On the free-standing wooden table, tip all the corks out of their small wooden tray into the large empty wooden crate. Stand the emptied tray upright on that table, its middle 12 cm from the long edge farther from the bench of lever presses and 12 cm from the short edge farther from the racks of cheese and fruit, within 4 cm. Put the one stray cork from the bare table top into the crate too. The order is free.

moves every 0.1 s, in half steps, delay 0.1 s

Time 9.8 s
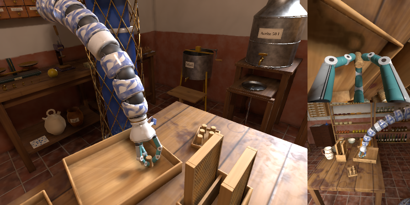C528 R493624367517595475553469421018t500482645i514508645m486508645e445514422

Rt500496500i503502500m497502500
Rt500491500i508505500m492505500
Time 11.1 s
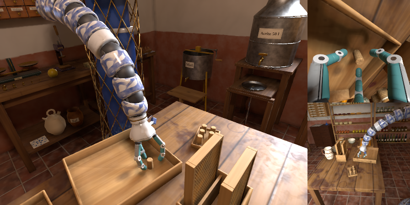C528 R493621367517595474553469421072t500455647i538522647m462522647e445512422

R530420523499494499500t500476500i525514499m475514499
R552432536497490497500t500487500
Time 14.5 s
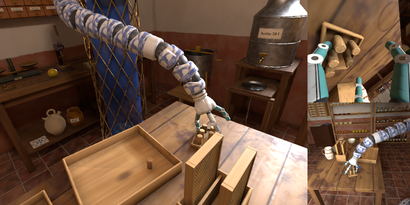C528 R564619405542587475575451455139t500423647i567539647m433539646e480531453

R450502538504498507500
R442502547506498508500
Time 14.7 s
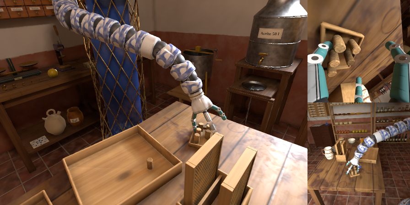C528 R560619408541588476576453455139t500423647i567539647m433539646e477530452

R435502548507500510500
R432504551506500511500
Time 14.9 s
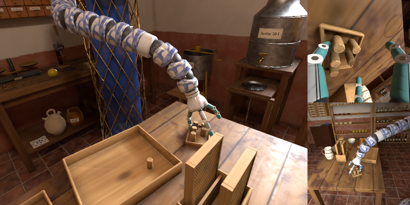C528 R555619412539589477577455455139t500423647i567539647m433539646e474528452

R435504548506500511500t500498500
R444498541507500513500
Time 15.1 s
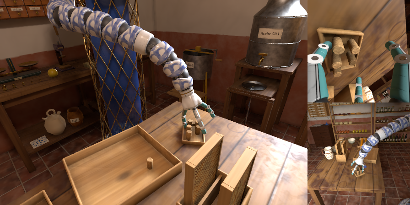C528 R551620416537590478578457454139t500423647i567539647m433539646e470523452

R457490531509500514500
R478470518513502518500
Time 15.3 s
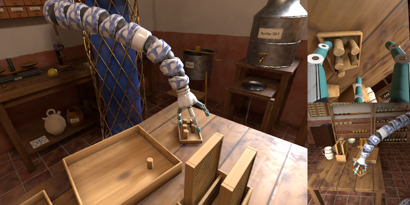C528 R544620420533592480579461453140t500422647i567539647m433539646e468520453

R490458507516504524500t500500499
R490462499519514526500e545474488
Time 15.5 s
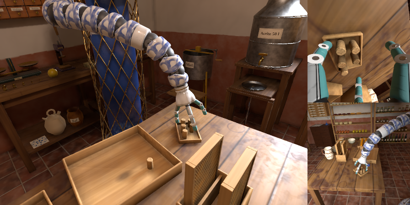C528 R542617421528594483581467451140t500421647i567539647m433539646e467518453

R480480498520522528500t500501500
R474492495519530526500
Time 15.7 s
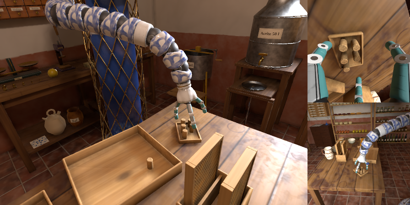C528 R541614421520597488581477446140t500422646i567539647m433539646e470517452

R473502496518532522500
R470508496516532521500
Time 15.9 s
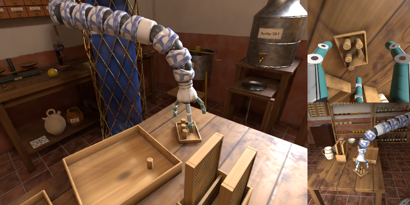C528 R539614421512599493577486438140t500422647i567539647m433539646e474516450

R474506495512526517500
R480504498509520514500
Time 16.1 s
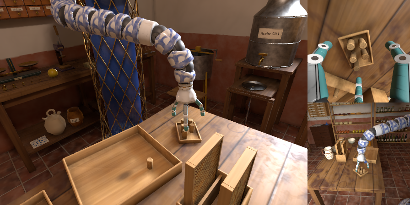C528 R536615420506600497572493431139t500422647i567539647m433539646e476518450

R487502499506514508500
R493500502503508506500
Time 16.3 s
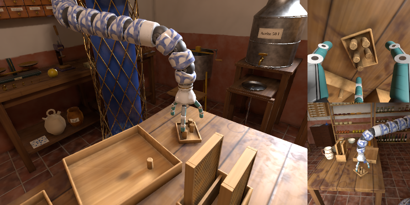C528 R534615420502600499568498426139t500422647i567539647m433539646e477520449

hold
hold
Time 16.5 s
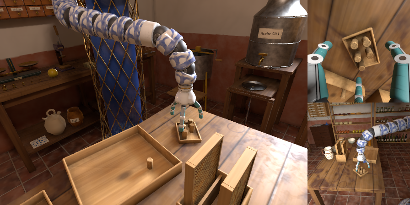C528 R534615420501600500566499425139t500422647i567539647m433539646e478521449

hold
R500500500500506500500
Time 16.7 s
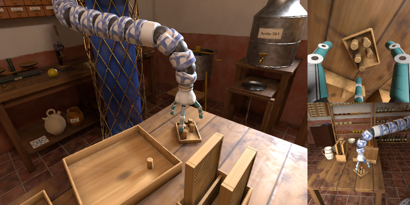C528 R534615420501600500566500425139t500422647i567539647m433539646e478521450

R500500500500512500500
R503500500500524500500
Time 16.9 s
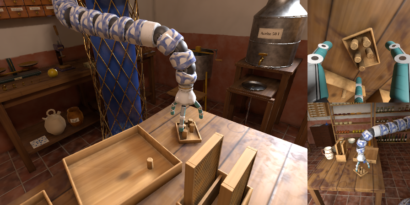C528 R534615420501600500566500424139t500422647i567539647m433539646e478521450

R504500501500532500500
R506500503500538500500
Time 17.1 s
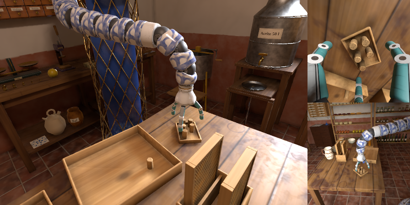C528 R534616420501600500559500419139t500422647i567539647m433539646e479522450

R506500503499542501500
R506500500499544501500
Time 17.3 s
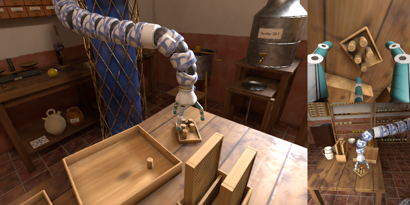C528 R535616420501600500552500414139t500422647i567539647m433539646e479525451

R506502500499544501500
R507500501500544500500
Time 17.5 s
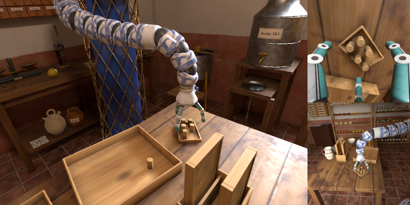C528 R535616420500600500537500407139t500422647i567539647m433539646e480527452

R504500501500544500500
R504500504500540500500
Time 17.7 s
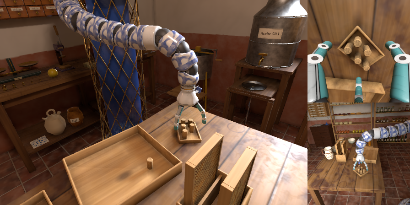C528 R536616420500600500524500403139t500422647i567539647m433539646e481528453

R503504503500536500500
R504512501500526500500
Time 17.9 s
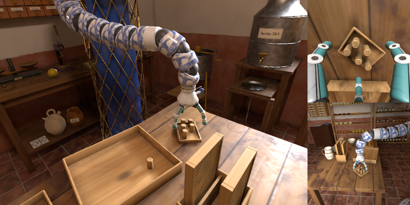C528 R536616420500600500512500401139t500422647i567539647m433539646e481530454

R501522501500518500500
R499532501
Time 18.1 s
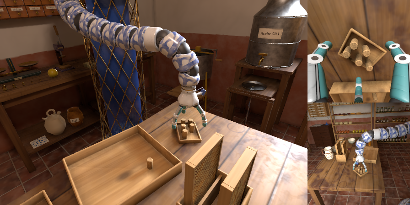C528 R537617420500600500505500400139t500422647i567539647m433539646e482530454

R497540503
R501540501
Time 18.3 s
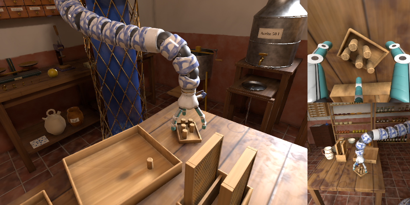C528 R536621420500600501502501400139t500422647i567539647m433539646e483530454

R499540501
R503536500
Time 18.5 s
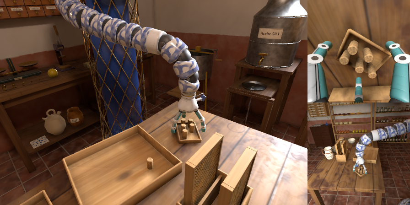C528 R536625420500600501502501400139t500422647i567539647m433539646e485528453

R499532501
R500522503
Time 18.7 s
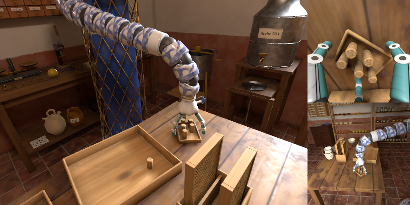C528 R537628420500600501502501400139t500422647i567539647m433539646e487528453

Re503506508
R500500500497500500500e499502499
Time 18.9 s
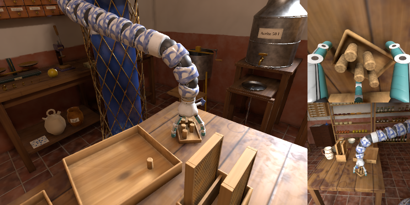C528 R536630420500600501502501400139t500422647i567539647m433539646e488530455

Rt500505500i496497500m505497500
hold
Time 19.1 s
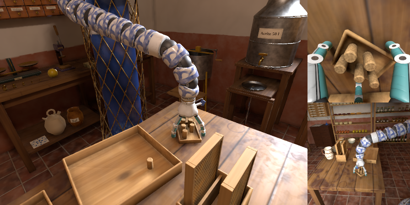C528 R536630420500600500502500400139t500422647i567539647m433539646e488530455

Ri496498500m505498500
Rt500503500i496498500m504498500
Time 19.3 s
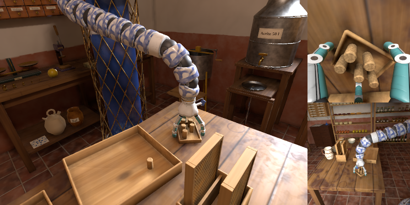C528 R537630420500600500502500400130t500427647i564536647m437536647e488530455

R499498501i496498500m504498500
Rt500502500i496498500m504497500
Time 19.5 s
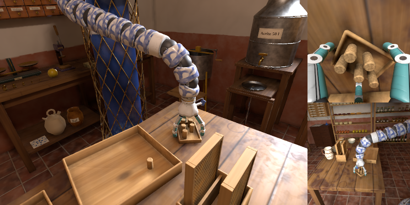C528 R537630420500600500502500400126t500428647i561535647m439535647e488530455

Rt500503500i496498500m504497500
Rt500503500i496498500m504497500
Rt500503500i496498500m505498500
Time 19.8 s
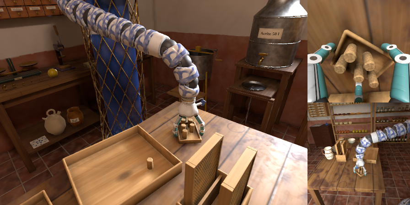C528 R537630420500600500502500400120t500430647i559534647m442533647e488530455

Rt500503500i499500500m501500500
Rt500503500i500501500
Rt500504500
R499498501t500500499i499499500m502500500
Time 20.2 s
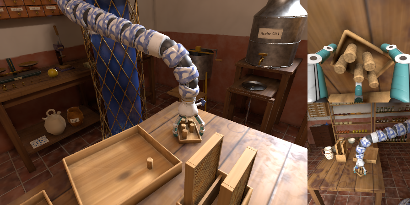C528 R537630420500600500502500400116t500435647i557533647m443532646e488530455

Rt500506500i489493501m511494501
Rt500513501i479488501m521488501
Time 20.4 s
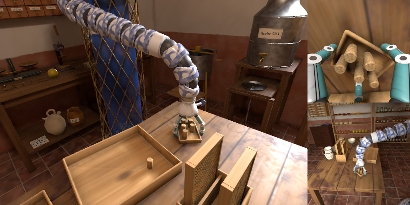C528 R537630420500600500502500400115t500435646i557533646m443533646e488530455

Rt500520501i473485499m527485499
hold
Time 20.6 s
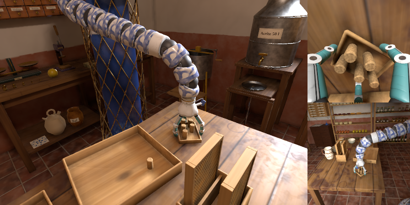C528 R537630420500600500502500400111t500436647i556531647m445531647e488530455

Rt500516500i473489499m527489499
Rt500513500i472490499m528489498
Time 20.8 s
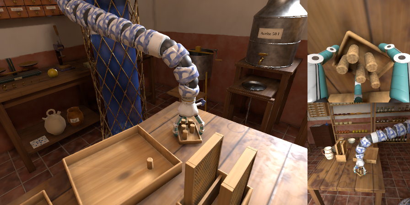C528 R537630420500600500502500400106t500441647i555529647m445528647e488530455

Ri472491499
R499498501m528490498
R496492499e515468495
R496482502e530434495
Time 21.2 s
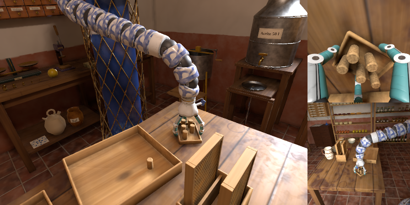C528 R537630420500600500502500400106t500441648i555529647m445529647e488530455

R496466504i471492499m529491498e537410499
R493450510e533398501
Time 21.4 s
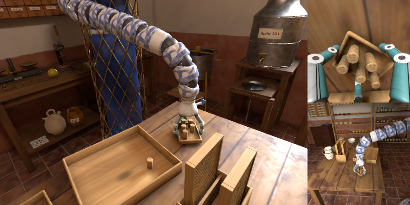C528 R536629419500600500502500400106t500442648i555529647m445529647e490526455

R492440512
R492434509i471492499m528492499
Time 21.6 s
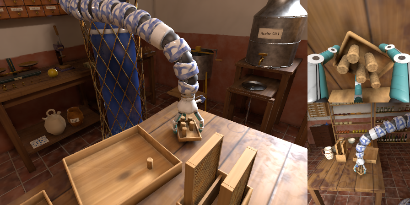C528 R536624420500600500502500400106t500442648i555530647m445529647e493517454

R489444512
R494452506e507444501
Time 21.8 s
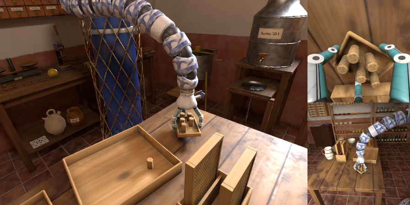C528 R535621421500600500502500400106t500442648i555530647m445529647e495508454

R494470506t500510499i470492498m529491498
hold
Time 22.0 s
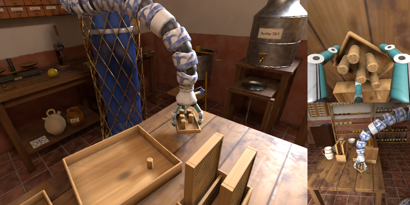C528 R535616421500600500502500400106t500443648i555531647m445530647e495502454

hold
Rt500509500i471493499m529492498
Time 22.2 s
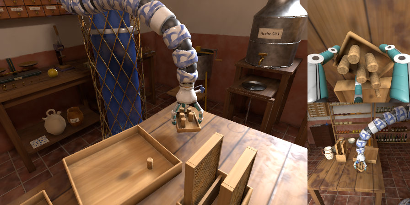C528 R535614421500600500502500400106t500443647i555531647m445530647e496500454

Rm530493498
hold
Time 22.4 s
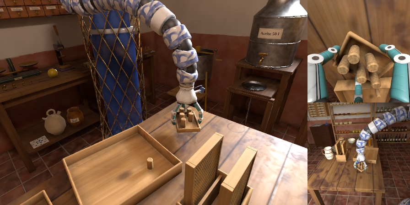C528 R535614421500600500502500400106t500443647i555531647m445531647e496500454

R497496500
R491494495500506500500t500508500
R483490486501512499500
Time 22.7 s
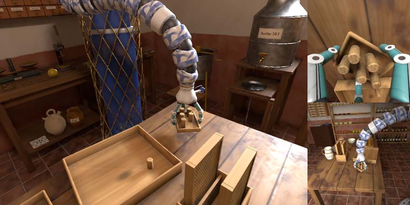C528 R535614421500600500502500400106t500443647i555532647m445531647e496500454

R471486475503522497500
R458482466503530497500t500507500i470493498m530493498
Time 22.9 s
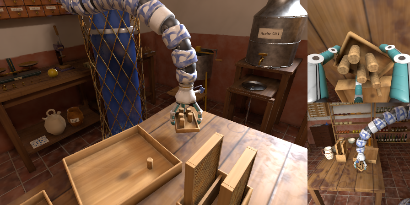C528 R534614420500600500499500400106t500443647i555532647m445531647e495500453

R447480457503538497500
R444476452503542497500i470494498
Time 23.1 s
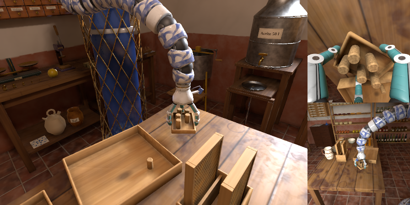C528 R531613417501600501491501400106t500443647i555532647m445531647e493498451

R441474446504546496500
R442472445504546496500t500506500
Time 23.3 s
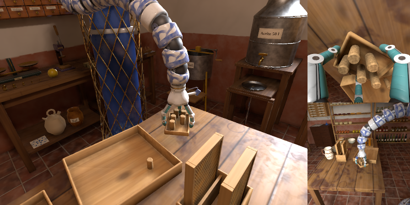C528 R524611412503600502475503403106t500443647i555532647m445531647e489495447

R441476446504546496500
R441478449503546497500m530494498
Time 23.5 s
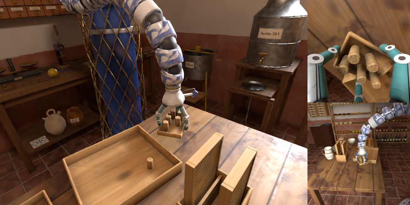C528 R519608407505600503462505408106t500443647i555532647m445531647e485493443

R438482449503546497500i470494498e450490466
R441484449504546496500t500505500m531494498e450502480
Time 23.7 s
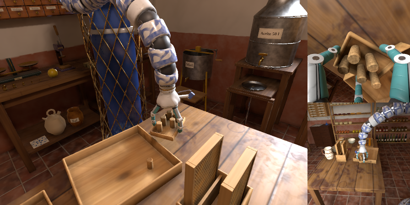C528 R514607403506600504450506414106t500443647i555532647m445531647e480491439

R439486448504544496500e453526497
R439490448503546497500e458536504
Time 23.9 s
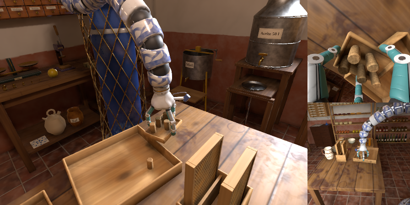C528 R509606398508600504438508422106t500443647i555532647m445532647e476490437

R438492446503546497500m531494498e458538501
R438494446503546497500
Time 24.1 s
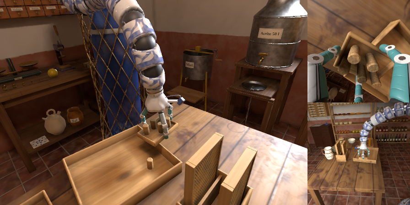C528 R504605394510599504428510431106t500443647i555532647m445532647e472493437

R439494445503544497500
R439502451503544497500
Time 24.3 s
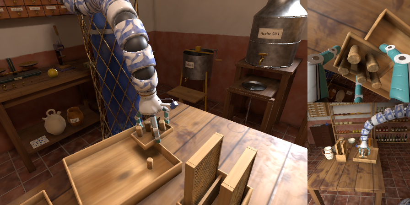C528 R499604389512599504420512442106t500443647i555532647m446532647e468496436

R441504449503546497500
R439506448501546496500
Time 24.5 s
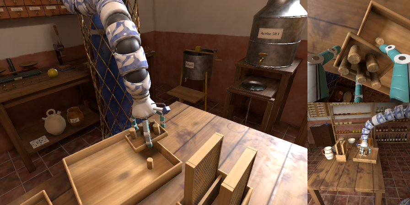C528 R494605385513599504413513453106t500443647i555532647m446532647e464497434

R441506446503546494500
R439508448503546494500
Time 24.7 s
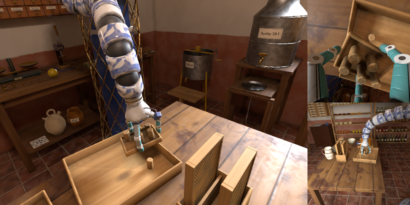C528 R488606380515599502407515466106t500443647i555532647m446532647e460499432

R442508448504546496500
R445508450504544493500
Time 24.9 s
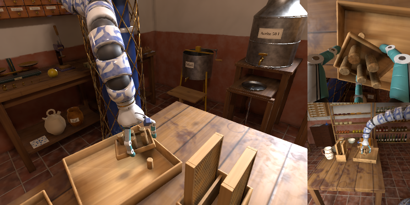C528 R483607375517599501404517479106t500443647i555532647m446532647e455501429

R459508456504538484500
R478508465504532476500
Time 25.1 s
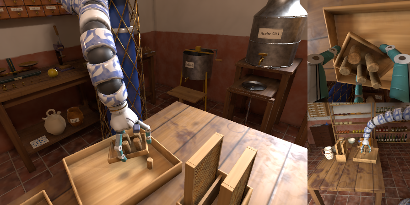C528 R479608371519598500402519493106t500443647i555532647m446532647e451503426

R504504479502520466500
R525502491500510459500
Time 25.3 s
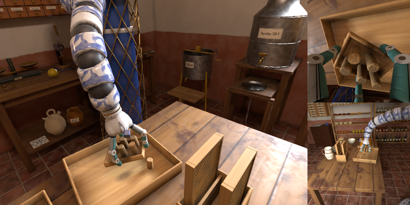C528 R477609367527596499404527502106t500444647i555532647m446532647e446503423

R538498498499504455500
R541496500497500453500
